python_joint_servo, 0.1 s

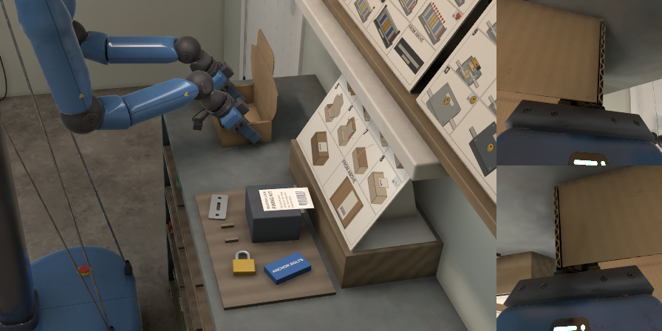R joints -23 4 88 -19 -54 30, 580 -67 29, 66 -1 -75, 1 100 0, 13. L joints -13 1 91 -11 -52 16, 582 133 28, 66 0 -75, 0 100 0, 13. Torso joints 769. Base. Camera 159 -1668 1124, 20 79 -59, 97 -22 3
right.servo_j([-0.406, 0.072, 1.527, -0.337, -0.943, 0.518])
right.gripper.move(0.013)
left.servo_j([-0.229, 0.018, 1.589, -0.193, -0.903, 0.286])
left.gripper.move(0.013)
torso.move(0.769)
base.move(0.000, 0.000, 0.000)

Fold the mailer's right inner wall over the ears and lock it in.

right.servo_j([-0.409, 0.068, 1.526, -0.348, -0.931, 0.530])
right.gripper.move(0.036)
left.servo_j([-0.228, 0.017, 1.588, -0.193, -0.899, 0.284])
left.gripper.move(0.036)
